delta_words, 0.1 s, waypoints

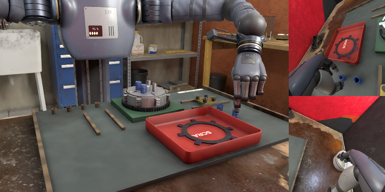R -342 -29 506, 0 100 0, 1 0 -100, 96, tips 15 -12 123, 21 106 124, 4 106 125, -13 107 122, -28 104 102. L 246 217 605, 0 100 0, 31 0 95, 15, tips 15 -26 124, 15 -68 126, 7 -43 74, -10 -40 66, -21 -39 59. Camera 268, 1 31 95, 100 -2 0

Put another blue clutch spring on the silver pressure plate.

R up 1 tipaway 0 L down 10 tipaway 0 close 1t500500500i500500500m500500499r500500500l500500499
